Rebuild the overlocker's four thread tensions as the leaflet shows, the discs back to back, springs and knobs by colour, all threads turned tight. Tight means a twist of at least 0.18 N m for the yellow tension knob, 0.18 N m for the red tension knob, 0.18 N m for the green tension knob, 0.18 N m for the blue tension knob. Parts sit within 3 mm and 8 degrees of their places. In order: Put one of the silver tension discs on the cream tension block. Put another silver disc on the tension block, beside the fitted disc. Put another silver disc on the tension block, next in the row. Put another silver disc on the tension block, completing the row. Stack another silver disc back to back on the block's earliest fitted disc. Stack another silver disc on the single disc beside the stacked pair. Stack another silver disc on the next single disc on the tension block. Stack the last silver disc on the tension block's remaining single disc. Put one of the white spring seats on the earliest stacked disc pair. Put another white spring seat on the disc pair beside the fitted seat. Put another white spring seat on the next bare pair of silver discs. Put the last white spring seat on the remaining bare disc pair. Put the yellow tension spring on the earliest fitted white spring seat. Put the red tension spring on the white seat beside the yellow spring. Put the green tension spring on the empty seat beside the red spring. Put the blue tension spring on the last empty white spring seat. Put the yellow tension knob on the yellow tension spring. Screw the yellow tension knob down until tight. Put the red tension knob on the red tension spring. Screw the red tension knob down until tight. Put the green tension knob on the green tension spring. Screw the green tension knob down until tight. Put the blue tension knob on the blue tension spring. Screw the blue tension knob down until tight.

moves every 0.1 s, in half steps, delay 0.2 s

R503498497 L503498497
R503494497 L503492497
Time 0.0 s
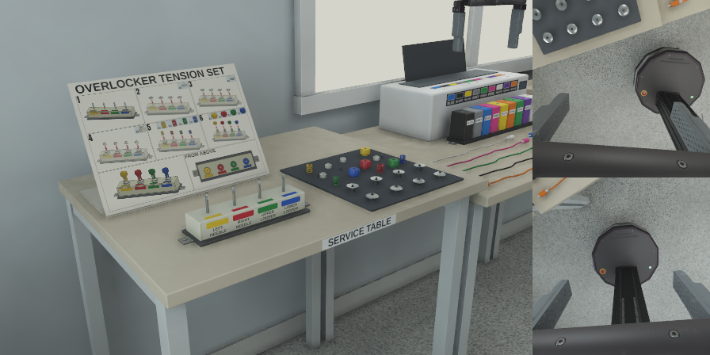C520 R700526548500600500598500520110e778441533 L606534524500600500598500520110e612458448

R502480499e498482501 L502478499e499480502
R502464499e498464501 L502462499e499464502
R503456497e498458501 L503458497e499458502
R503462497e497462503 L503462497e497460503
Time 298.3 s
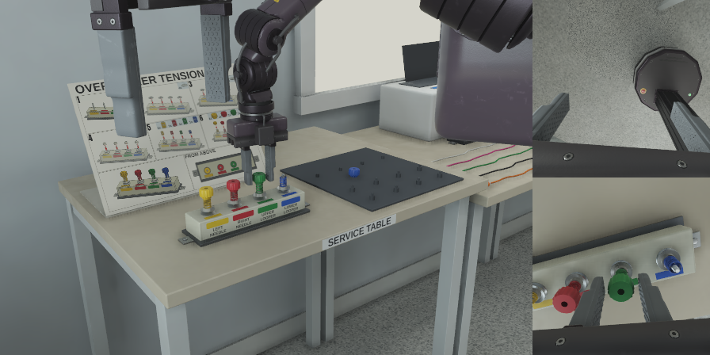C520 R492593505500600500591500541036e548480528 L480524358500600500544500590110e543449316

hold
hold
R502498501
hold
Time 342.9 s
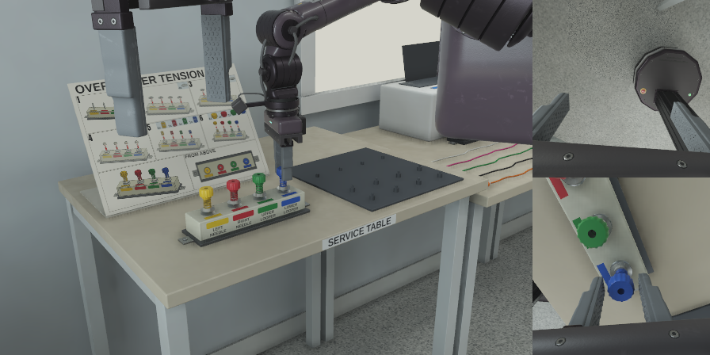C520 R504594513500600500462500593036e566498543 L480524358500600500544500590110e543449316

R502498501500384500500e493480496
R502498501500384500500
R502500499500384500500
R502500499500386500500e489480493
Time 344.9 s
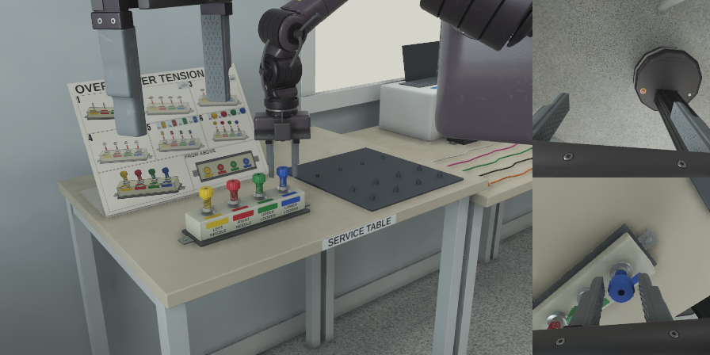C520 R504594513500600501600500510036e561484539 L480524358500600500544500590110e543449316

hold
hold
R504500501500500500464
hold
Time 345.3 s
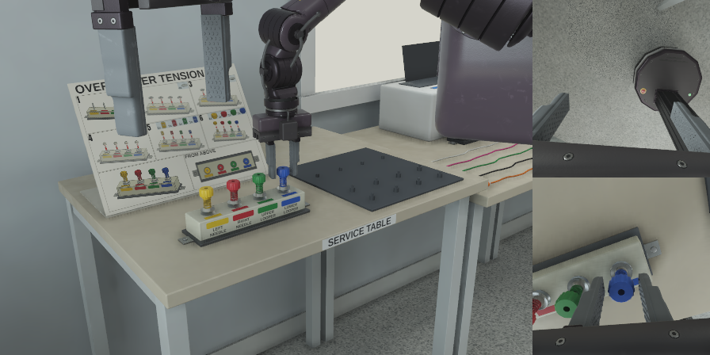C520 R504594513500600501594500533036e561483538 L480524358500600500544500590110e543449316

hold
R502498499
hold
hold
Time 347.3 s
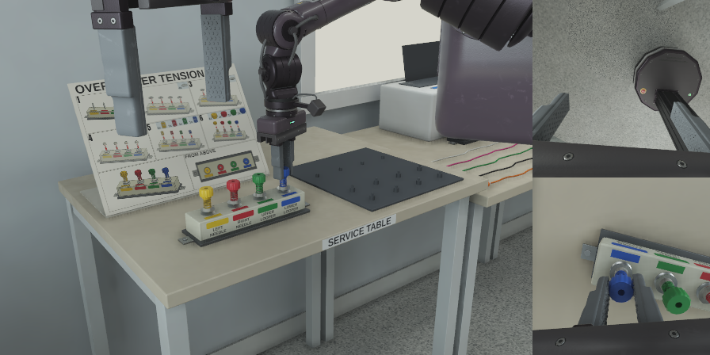C520 R504594513500600500433500426024e566497542 L480524358500600500544500590110e543449316

R502500501502616499500e493502498
R502500501502616499500e493498498
R503500503502616499500
R503500503501616498500e495500497
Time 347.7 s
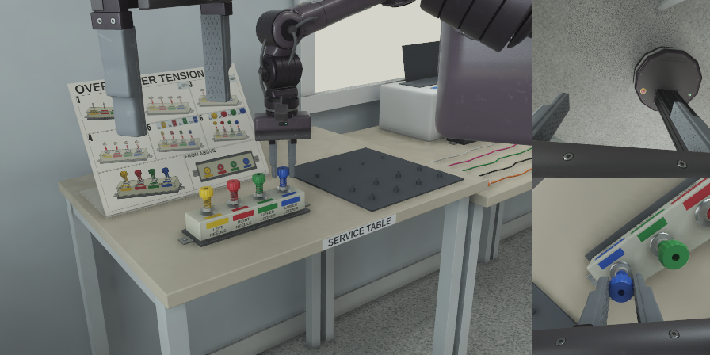C520 R504594513500600500400500506024e567500543 L480524358500600500544500590110e543449316

R503500503501616498500e491494497
R504500501501616498500
R504500501500616500500e494500500
R504500501500616500500e493492498
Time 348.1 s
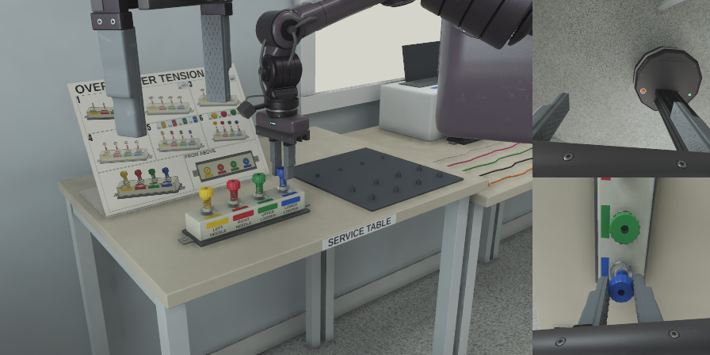C520 R504594513500600500442500581024e567500543 L480524358500600500544500590110e543449316

R504500501500614500500
R504500501500614500500
R504500501500612500500e500512500
R504500501500576500500
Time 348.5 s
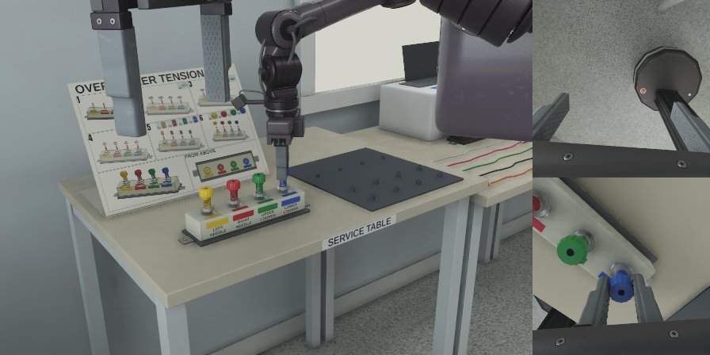C520 R504594513500600500526500597024e567500543 L480524358500600500544500590110e543448316

R504500501500530500500
hold
hold
R504500501500500500512
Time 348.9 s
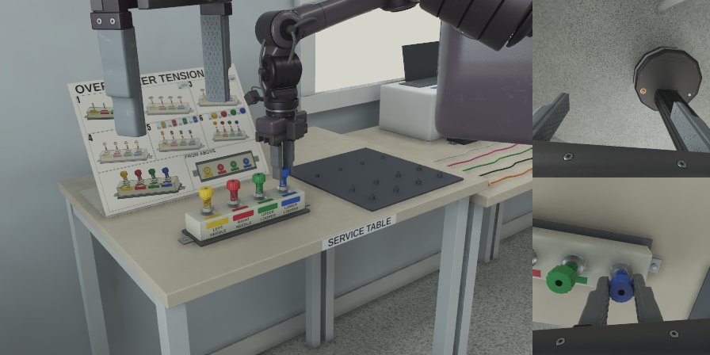C520 R504594513500600500566500575024e567502543 L480524358500600500544500590110e543449316

hold
hold
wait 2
R502498499500498500500
R502498499500480500500
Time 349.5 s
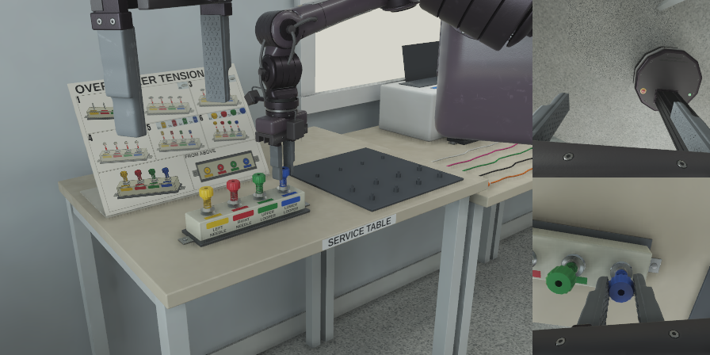C520 R504594513500600500566500575033e567502543 L480524358500600500544500590110e543449316

R500498500500436500500
R502498499500400500500
R502498499500388500500e491482498
R502500499500386500500
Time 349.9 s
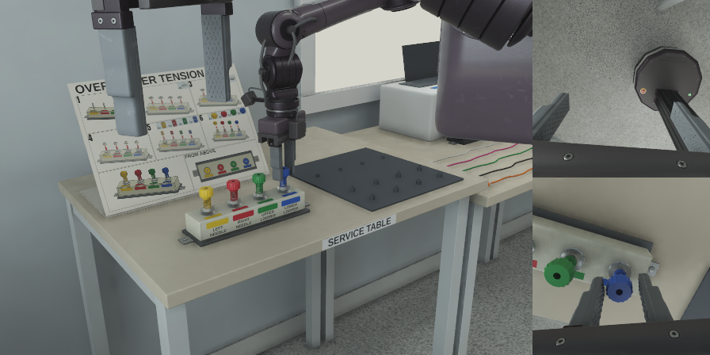C520 R504594513500600500548500588036e567502543 L480524358500600500544500590110e543449316

R502498499500386500500
R502498499500386500500e493480498
R502498499498386501500
R502500499500386500500
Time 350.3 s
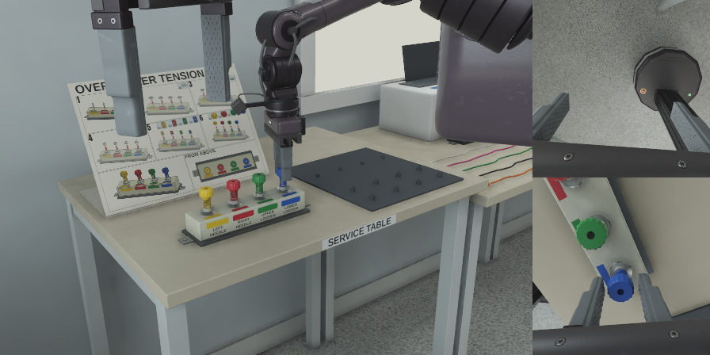C520 R504594513500600500464500593036e566498543 L480524358500600500544500590110e543449316

R502500501500386500500e493482496
R502498501500386500500
R502498499500388500500
R502498499500406500500e489480493
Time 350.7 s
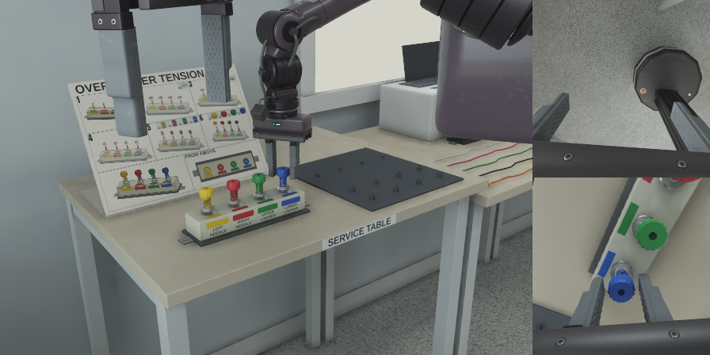C520 R504594513500600500405500532036e565494542 L480524358500600500544500590110e543449316

R502498501500448500500
hold
R504500499
hold
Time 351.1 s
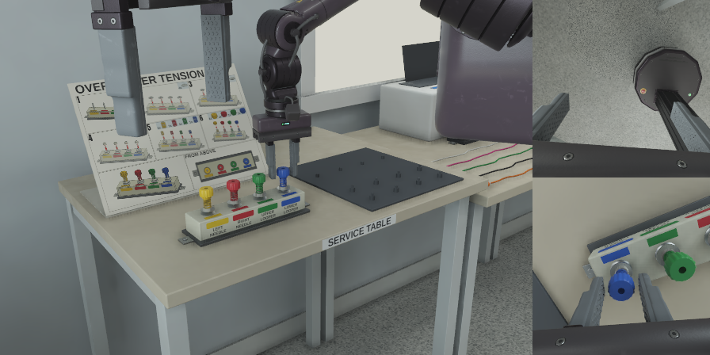C520 R504594513501600500405501468036e563490541 L480524358500600500544500590110e543449316

hold
R502500499500500500464
hold
hold
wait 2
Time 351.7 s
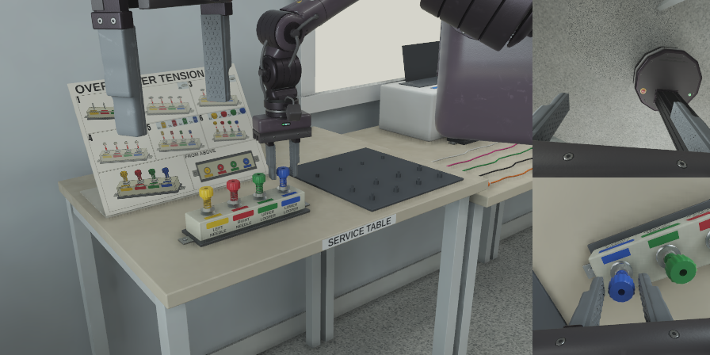C520 R504594513501600500406501467036e563490541 L480524358500600500544500590110e543449316

hold
R502498501500504500500
R502498501500536500500
R502498501500578500500
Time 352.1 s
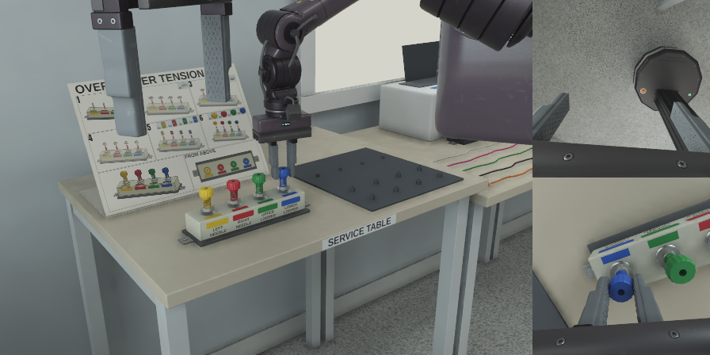C520 R504594513501600500405501468024e563490541 L480524358500600500544500590110e543449316

R502498501501600502500
R502498501501606502500e502518501
R502498501500606500500
R502498501500606500500
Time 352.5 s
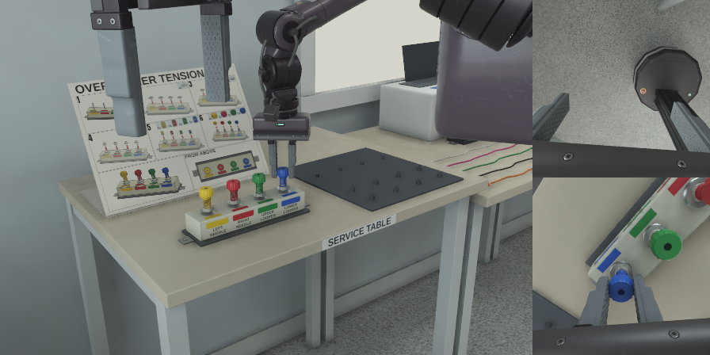C520 R504594513501600500403501526024e565494542 L480524358500600500544500590110e543449316

R502498501500606500500e503514503
R502498501502606499500
R502498501502606499500
R502498501502602499500
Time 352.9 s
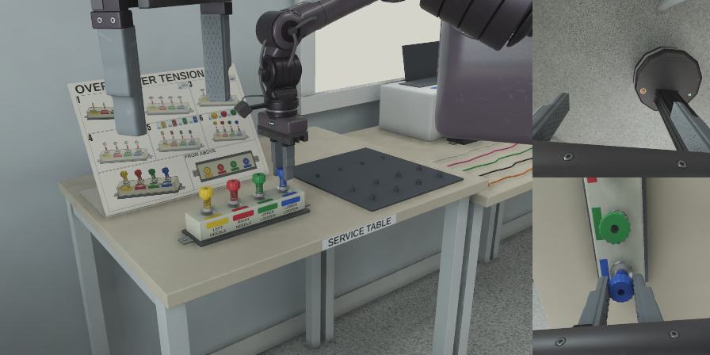C520 R504594513500600500452501588024e566497542 L480524358500600500544500590110e543449316

R502498501500570500500e500506500
R502498501501528502500
R502498501501508502500
hold
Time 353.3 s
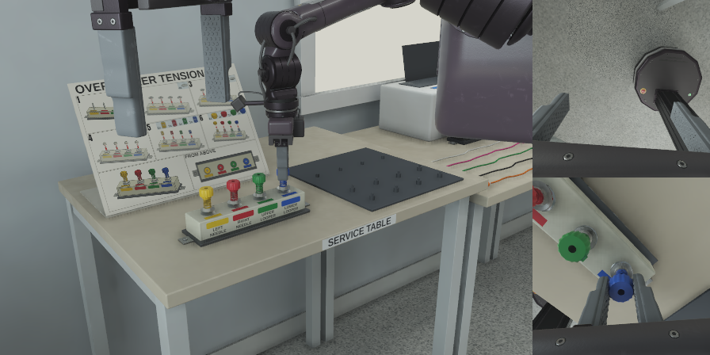C520 R504594513501600500510500599025e566500543 L480524358500600500544500590110e543449316

R502498501500502500521
hold
hold
hold
hold
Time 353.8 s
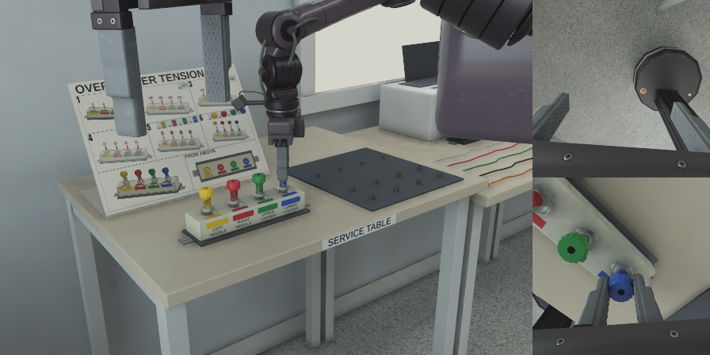C520 R504594513500600500511500599024e567500543 L480524358500600500544500590110e543449316

hold
hold
R502484499500494500500e498484499
R503464497500486500500e498466499
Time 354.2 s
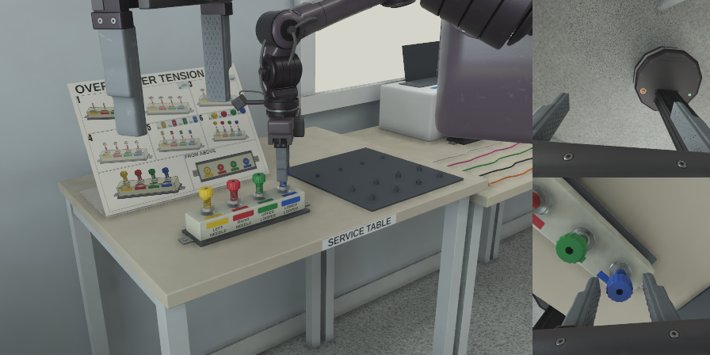C520 R504594513500600500512500599045e567500543 L480524358500600500544500590110e543449316

R511446486500476500500e499448496
R521438471500468500500e500438494
R535444450500464500500e505442494
R548458431500464500500e505460496
